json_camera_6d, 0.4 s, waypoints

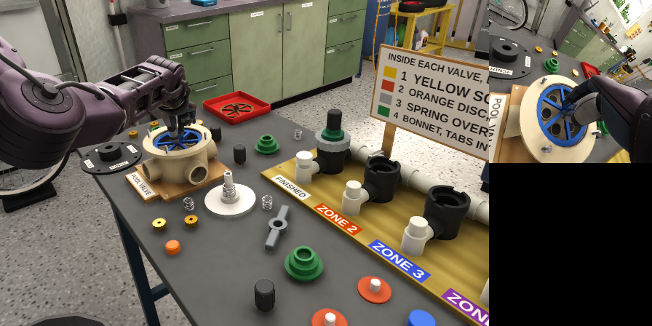R -151 -57 814, 1 83 56, 1 -56 83, 7, tips 13 29 104, 20 48 105, 5 50 105, -8 36 47, -18 35 43. Base. Camera 471, -5 -85 -53
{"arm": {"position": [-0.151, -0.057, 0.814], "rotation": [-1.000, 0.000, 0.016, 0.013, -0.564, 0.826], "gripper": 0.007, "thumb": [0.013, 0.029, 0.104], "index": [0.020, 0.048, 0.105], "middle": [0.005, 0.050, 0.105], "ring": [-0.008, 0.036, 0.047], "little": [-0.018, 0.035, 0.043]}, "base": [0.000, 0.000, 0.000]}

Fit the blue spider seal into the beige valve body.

{"arm": {"position": [-0.150, -0.047, 0.819], "rotation": [-1.000, -0.010, 0.020, 0.022, -0.559, 0.829], "gripper": 0.000, "thumb": [0.015, 0.047, 0.097], "index": [0.018, 0.038, 0.101], "middle": [0.005, 0.042, 0.101], "ring": [-0.009, 0.036, 0.047], "little": [-0.018, 0.035, 0.043]}, "base": [0.000, 0.000, 0.000]}
